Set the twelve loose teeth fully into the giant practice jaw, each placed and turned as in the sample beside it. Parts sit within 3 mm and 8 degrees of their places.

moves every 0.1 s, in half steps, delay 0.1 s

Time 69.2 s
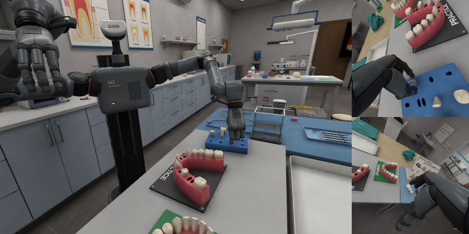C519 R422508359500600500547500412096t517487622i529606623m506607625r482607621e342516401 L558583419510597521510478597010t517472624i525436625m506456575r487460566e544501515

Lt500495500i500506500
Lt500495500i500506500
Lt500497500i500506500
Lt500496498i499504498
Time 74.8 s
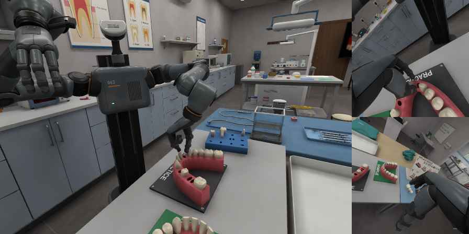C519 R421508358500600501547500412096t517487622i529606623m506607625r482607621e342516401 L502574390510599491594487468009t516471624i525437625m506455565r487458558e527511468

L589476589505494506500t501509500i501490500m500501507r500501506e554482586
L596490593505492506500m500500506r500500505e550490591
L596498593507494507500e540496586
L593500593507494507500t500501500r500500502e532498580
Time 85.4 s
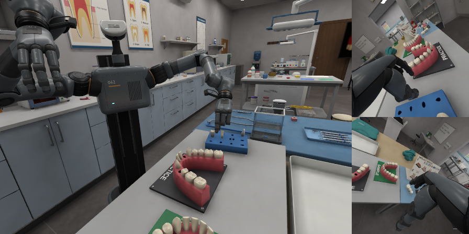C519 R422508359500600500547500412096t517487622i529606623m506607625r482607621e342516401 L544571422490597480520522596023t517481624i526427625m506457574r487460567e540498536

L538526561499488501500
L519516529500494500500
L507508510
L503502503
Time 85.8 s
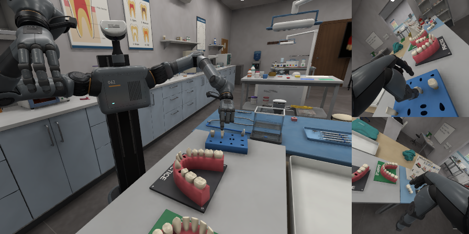C519 R422507359500600500547500412096t517487622i529606623m506607625r482607621e342516401 L552576436491596475511526596023t517481624i526427625m506457574r487460567e536499547

hold
hold
L501506499500500503500t500497500i500503500
L501512499t500495500i499505500
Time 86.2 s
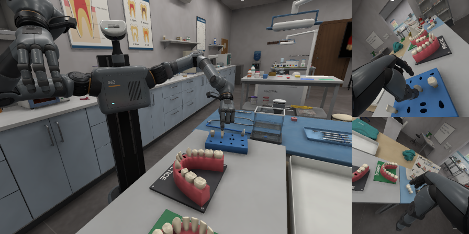C519 R422508359500600500547500412096t517487622i529606623m506607625r482607621e342516401 L552576436490597476511525596023t517481624i526427625m506457574r487460567e536499547

L500518500t500495500
L500522500500498500500t500498500
L500522500t501494499i500506499m500500499r500500499
L500520500t500499500i500501500m500499500r500500501
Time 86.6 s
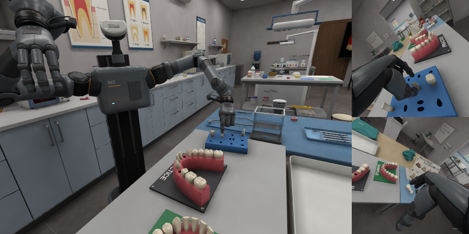C519 R422508359500600500547500412096t517487622i529606623m506607625r482607621e342516401 L552580436489596476510526596015t517476624i525432625m506457574r487460567e537499545

L500514500t500496499i499505499r500500499
L500510500t499501500i500498500m500500501r500500501
L500506500t500501500
hold
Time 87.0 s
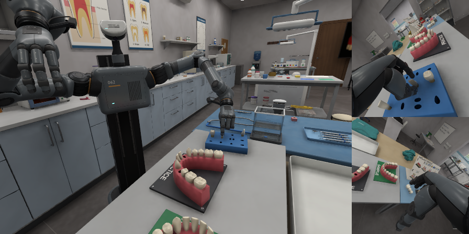C519 R422508359500600500547500412096t517487622i529606623m506607625r482607621e342516401 L553583436490596476510525596012t517473623i525435624m506456575r487460567e538500544

hold
Lt500498500i500502500
Lt500496500i500504500
hold
Lt500497500i500504500
Lt500497500i500504500
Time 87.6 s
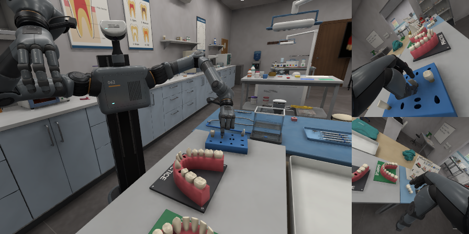C519 R422508359500600500547500412096t517487622i529606623m506607625r482607621e342516401 L553583436490596476510525596009t517471623i525436625m506456575r487460567e538500544

Li500504500
Lt500497500i500504500
Lt500497500i500504500
Li500504500
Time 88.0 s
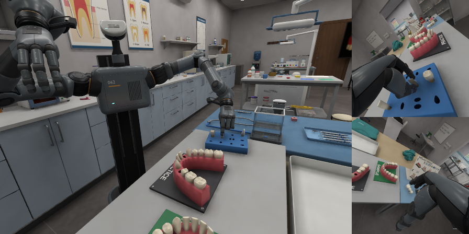C519 R422508359500600500547500412096t517487622i529606623m506607625r482607621e342516401 L553583436490596476510525596003t517468623i525440625m506456575r487460567e538500544

Lt500500499i500501500r500500499
Lt501496499i500505498m500500498r500500498
L500502500t501492498i499508497m500500497r500500497
L500500500t501491498i499508497m500500497r500500497
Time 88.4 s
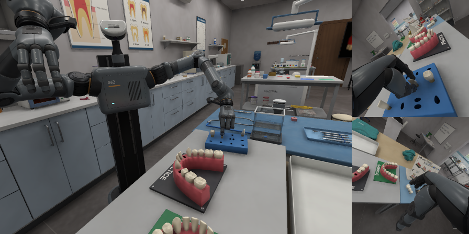C519 R422508359500600500547500412096t517487622i529606623m506607625r482607621e342516401 L553583436490596476510525596002t517468623i524442625m506456575r487460566e538500544

L500494500t501490498i499509497m500500497r500500497
L500482500m500500497r500500497
L496456498m500500497r500500497
L492432494500496500500i499510496m500500497r500500497
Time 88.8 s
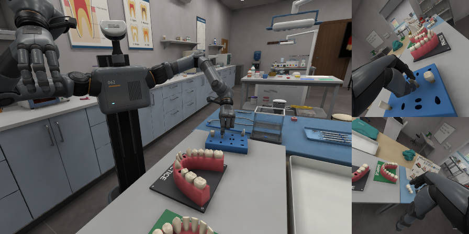C519 R422508359500600500547500412096t517487622i529606623m506607625r482607621e342516401 L553582436489596476510525596000t516465623i524443625m506456570r487460562e537499545

L478424482501488499500t502493498m500500497r500500497
L461426468501480499500i500505498m500500497r500499497
L454442460500476500500m500500497
L463470466499480501500t500500502i500498503m500500508r500500508
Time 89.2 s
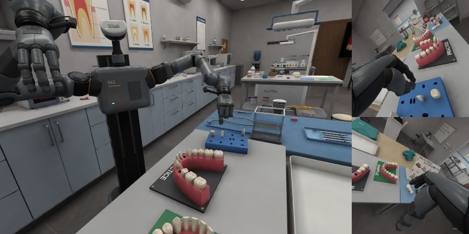C519 R422507359500600500547500412096t517487622i529606623m506607625r482607621e342516401 L548566432493597476502524597000t517460622i524449622m506456567r487459559e534498550

L482490484499490501500
L497500497t500498501i500501501
Li500503499r500500502
Lt501493498i499508497m500500499r500500499
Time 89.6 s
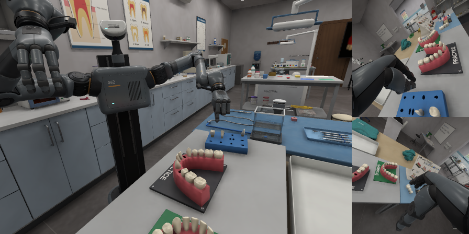C519 R422508359500600500547500412096t517487622i529606623m506607625r482607621e342516401 L543562428495597475493525597000t517461624i524447625m506456574r487460566e535498549

Lt501491497i499510497m500500497r500500497
Lt501494498i499506498
L503500503500502500500t501501499i500499499m500500499r500500499
L507500507500504500500t501510500i501486502m500500502r500500502
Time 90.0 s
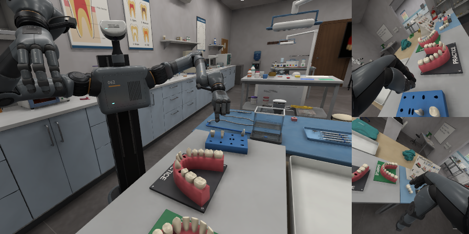C519 R422508359500600500547500412096t517487622i529606623m506607625r482607621e342516401 L543562428494597475493525597000t516459624i524450625m506456572r487459564e535498549

L514502512500508500500t501514500i502484500m500500503r500500503
L521510519500512500500t500513500
L525528523500514500500i501494499
L528544523499514499500t500503500
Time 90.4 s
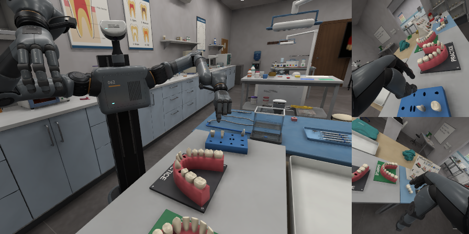C519 R422508359500600500547500412096t517487622i529606623m506607625r482607621e342516401 L546563431493597475499525597009t517471623i525436625m506456574r487460566e534498550

L526552522499514499500
L521548519501512499500
L514532512501508499500
L507518507500506500500
